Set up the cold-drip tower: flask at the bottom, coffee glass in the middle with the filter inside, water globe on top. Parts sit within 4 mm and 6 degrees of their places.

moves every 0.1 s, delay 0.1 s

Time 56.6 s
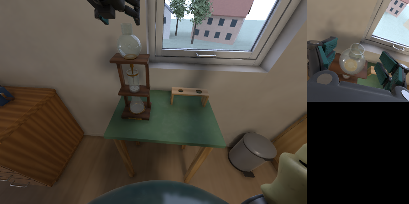C542 R474511368508550586600501490107e588467302

R497480471499501500506e502501501
R499486481e500500498
R498491488e499498496
R498496494
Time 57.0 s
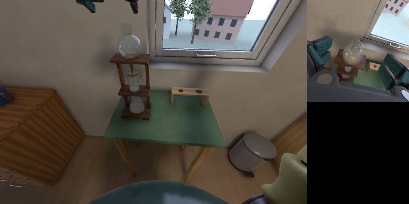C542 R473504358508551586599501490112e588466301

R499499499
hold
hold
hold
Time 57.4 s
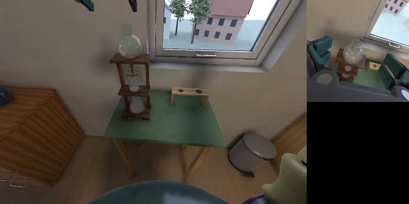C542 R473504358508551585599501489112e588466301

hold
hold
hold
hold
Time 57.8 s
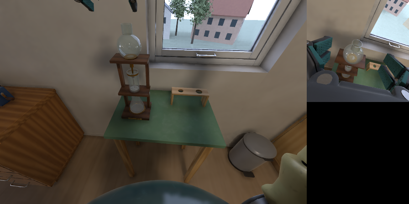C542 R473504358509551585599501489112e588466301

hold
hold
hold
hold
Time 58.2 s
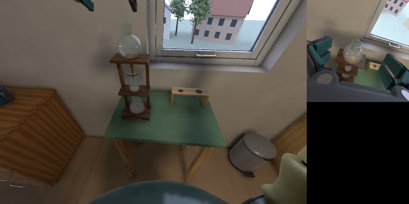C542 R473504358509551585599501489112e588466301

done
